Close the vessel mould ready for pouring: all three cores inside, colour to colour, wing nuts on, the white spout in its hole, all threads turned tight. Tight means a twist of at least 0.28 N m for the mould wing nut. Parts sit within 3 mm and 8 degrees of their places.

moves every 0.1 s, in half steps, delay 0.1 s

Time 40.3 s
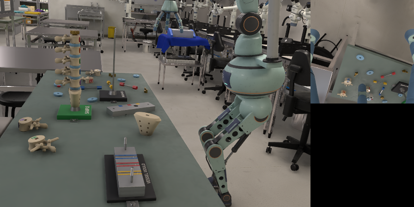C518 R521531676500600500504500400142t500418647i571541647m429541647e597427672

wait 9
R499500498t500501500i499500500m501500500
R495506491500502500500t500512500i490494500m510494500
R488512479500504500500
R475522461500508500500t500510499i491495499m509495499
R462532443500512500500t500507499i491495499m509495499
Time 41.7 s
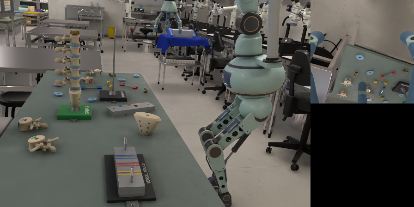C518 R520532673500600500502500400128t500428647i563536647m437536647e596427672

R458538431500516500500t500506500i490495500m510495500
R454542426500518500500t500506500i490494500m510494500
R453542425498518501500t500506500i489494500m511494500
R453542425498518501500t500507500i490494500m510494500
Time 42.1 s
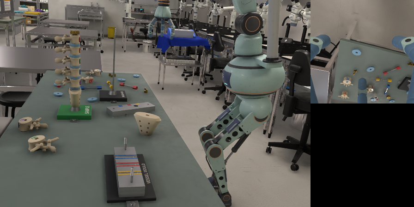C518 R512540659501600500491500400107t500436647i552530647m448530647e585432668

R453542425498518501500t500508500i490494500m510494500
R453542425498518501500t500508500i490494496m510494496
R453542425498518501500t500509500i490494492m510494492
R453542425498516501500t500509500i488493487m512493487
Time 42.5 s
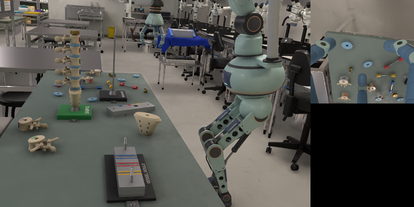C518 R500550640501600500476500403077t500446646i537522645m463522645e569444659

R453544425500516503500t500510498i489494490m511494490
R453544425501518502500t500512493i490494494m510494494
R454542426500518500500t500512490i491495498m509495498
R453542425498518501500t500512489i495497499m505497499
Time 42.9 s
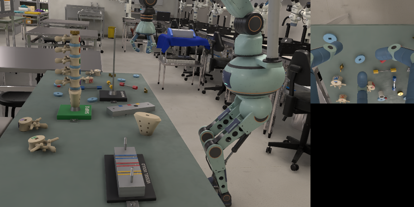C518 R491558626501600501465501406052t500458644i526515634m474515634e561453652

R454544426498518501500t500510492i495497499m505497499
R454546429498516501500t500508496i496498500m504498500
R458552434500514503500t500506499i497498500m503498500
R464560442500514503500t500505500
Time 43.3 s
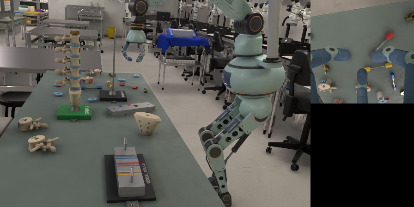C518 R481568609501600500453501412032t500472633i519511633m481511633e552470642

R476560460498510501500t500505500
R487554480498506501500t500503499i498499499m502499499
R495538494t500505497i494496496m506496496
R499524498t500502499i497498499m503498499
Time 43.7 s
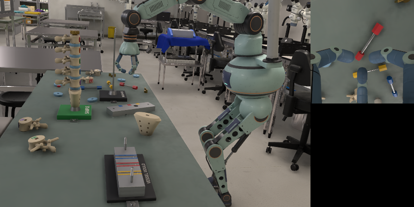C518 R476582600501600500445501416024t500478632i517510632m483510632e547487636

R500510500t500504498i494497497m506497497
R500504500t500500502i503502502m497502502
hold
hold
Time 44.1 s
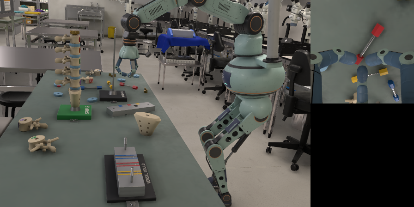C518 R476584600500600500446500416018t500481632i514508631m486508631e547488636

hold
hold
hold
R500504497
R501508494
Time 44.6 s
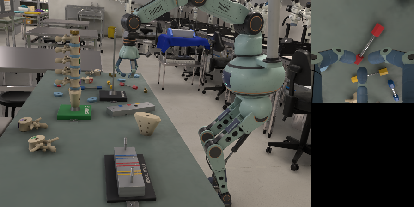C518 R476584600500600500446500416023t500480633i516510632m484510632e547488636

R501516489
R503524485
R502530486
R499534493
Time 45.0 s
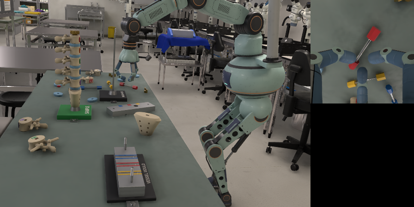C518 R476589597500600500446500416023t500480633i516510632m484510632e546492634

R500530497
R500524500
R500516500
R500510500500498500500
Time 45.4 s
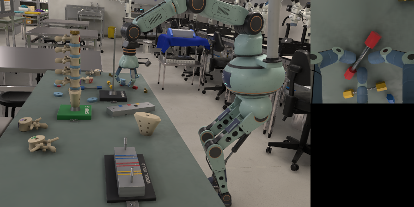C518 R476594596500600500446500416023t500480633i516510632m484510632e546495633

hold
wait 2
Rt500506500i496498500m504498500
hold
Ri496498500m504498500
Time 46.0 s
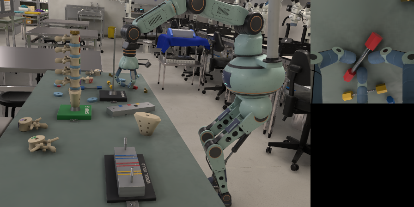C518 R476595596500600500446500416021t500481633i516509632m484509632e546496633

Rt500505500i496497500m504497500
Rt500504500i496497500m504497500
Rt500505500i496497500m504497500
Rt500499500i496497500m504497500
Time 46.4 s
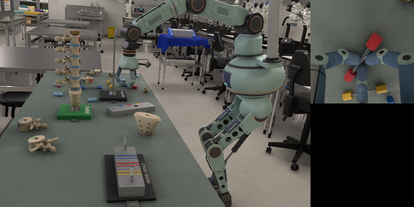C518 R476595596500600500446500416008t500488633i511506633m489506633e546496633

Rt500499499i495497499m505497499
Ri495497499m505497499
Ri495497499m505497499
Rt500503498i498499498m502499498
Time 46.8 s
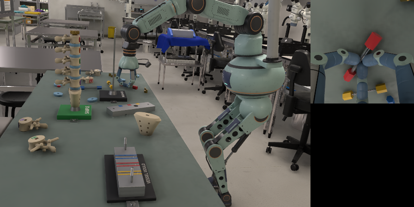C518 R476595596500600500446500416004t500487633i507504633m493504633e546496633

Rt500505497i496498496m504498496
R500498500
R500488500t500505498i496497497
R500472500i496497497m504497497
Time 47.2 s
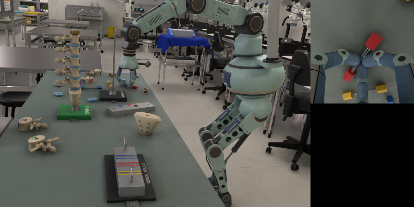C518 R476595596500600500446500416003t500488632i507505632m493504633e546496633

R502454499
R505438496500508500500
R514434492500518500500
R526440485500534500500
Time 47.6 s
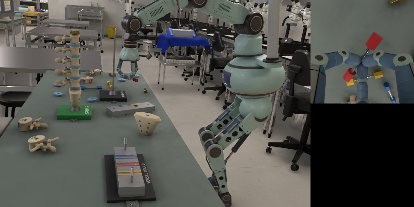C518 R477584596500600500443500418003t500488633i507505633m493504633e547489634

R538446477500552500500
R548462470500562500500
R557476465500566500500
R560488463499568498500
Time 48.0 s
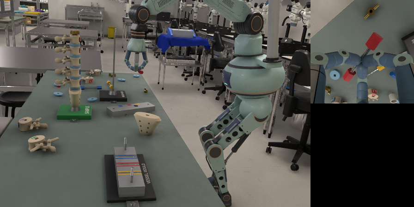C518 R488573589499600500412499452003t500488633i507505633m493504633e554474632

R560494463499568498500
R554498468500564500500
R543500474500558500500
R532500480499546498500
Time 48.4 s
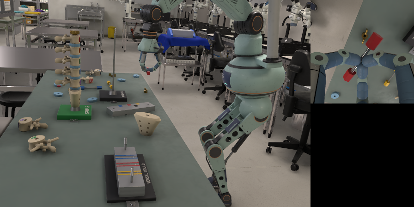C518 R500573583499600500400499499003t500488633i507505633m493504633e560468629

R520500487499530498500
R511500494500516500500
R504500499
hold
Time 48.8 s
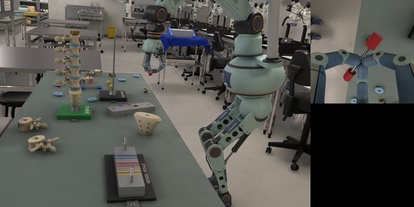C518 R503573581500600500401500514003t500488633i507505633m493504633e561467629

R500500500
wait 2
B501502500
B502505501
B504507501
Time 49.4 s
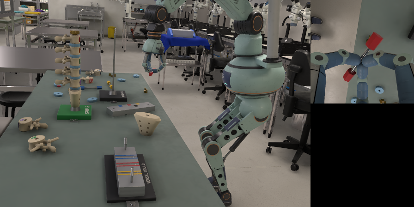C518 R503572580500600500401500514003t500488633i507505633m493504633e561467627

B505510502
B506512502
B507514502
B508516502
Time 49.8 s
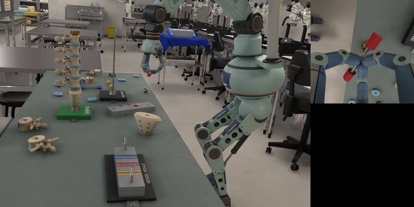C518 R501573575500600500401500514003t500488633i507505633m493504633e559467624

B509519503
B510521504
B511523504
B512524504
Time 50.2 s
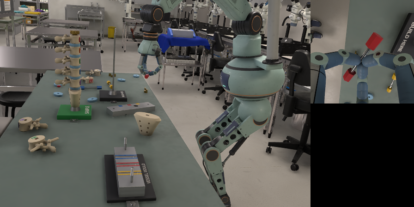C518 R498573565500600500401500513003t500488633i507505633m493504633e556467615

B513526504
B513528505
B514530505
B515531505
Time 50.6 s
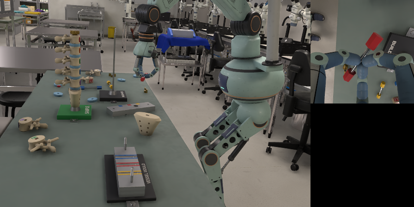C518 R494573551500600500401500511003t500488633i507505633m493504633e552467602

B516532505
B517534506
B517536506
B517536506
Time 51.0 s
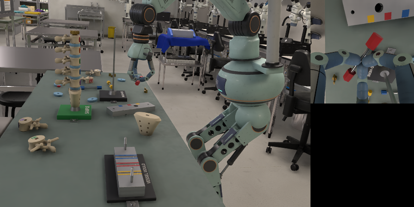C518 R490573534500600500400500510003t500488633i507505633m493504633e547467586

B518537506
B519538506
B519539506
B519540506
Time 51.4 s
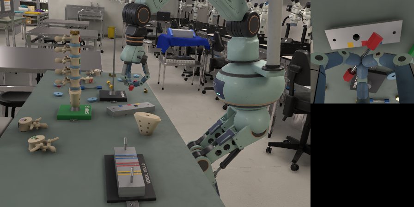C518 R485573512500600500400500508003t500488633i507505633m493504633e540467564

B519540507
B519539507
B519539506
B519539506
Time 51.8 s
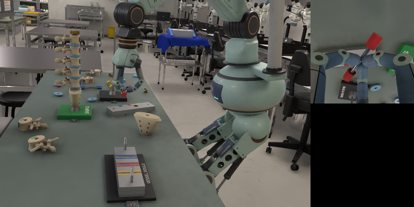C518 R481573494500600500400500506003t500488633i507505633m493504633e535467549

B519540507
B519540507
B519538506
B518538506
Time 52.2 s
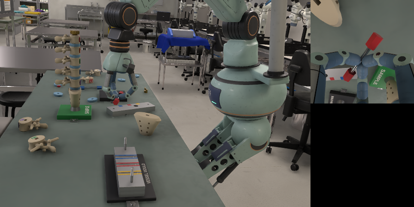C518 R476573471500600500400500503003t500488633i507505633m493504633e529467525

B518537506
B518536506
B517535506
B516534505
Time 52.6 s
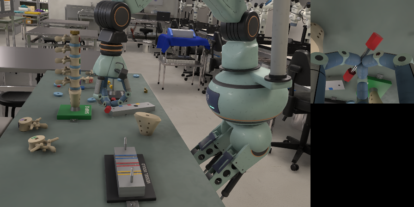C518 R473573454500600500400500502003t500488633i507505633m493504633e525467511

B515532505
B515530505
B514529505
B513528504
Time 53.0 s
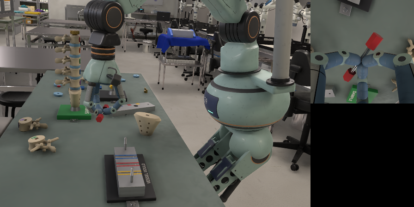C518 R470573436500600500400500500003t500488633i507505633m493504633e521467491

B512526504
B512523504
B511521504
B510520503
